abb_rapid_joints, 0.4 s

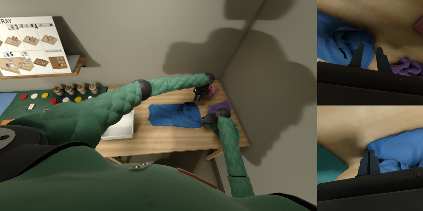R joints -1 17 -10 103 37 -91 -2, 601 -221 801, 4 36 -93, -29 90 33, 2. L joints 55 0 -79 56 60 -90 -102, 786 -158 854, -19 11 -98, 36 -91 -17, 30. Torso joints 932. Base. Camera 133 12 1678, 53 13 -84, 23 -97 0
T_ROB_R: MoveAbsJ [-1.1,17.1,-9.8,103.0,36.7,-90.9,-1.8], vmax, fine, tool0;
T_ROB_R: g_MoveTo 2.4;
T_ROB_L: MoveAbsJ [55.2,0.1,-78.8,56.0,60.5,-90.3,-102.3], vmax, fine, tool0;
T_ROB_L: g_MoveTo 30.2;
Set_torso [932.4];
Set_base [0.0,0.0,0.0];

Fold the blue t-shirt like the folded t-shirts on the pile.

T_ROB_R: MoveAbsJ [-1.1,17.2,-9.7,103.0,36.8,-90.9,-1.9], vmax, fine, tool0;
T_ROB_R: g_MoveTo 0.7;
T_ROB_L: MoveAbsJ [53.5,4.7,-76.1,64.9,59.8,-88.2,-85.4], vmax, fine, tool0;
T_ROB_L: g_MoveTo 34.7;
Set_torso [931.5];
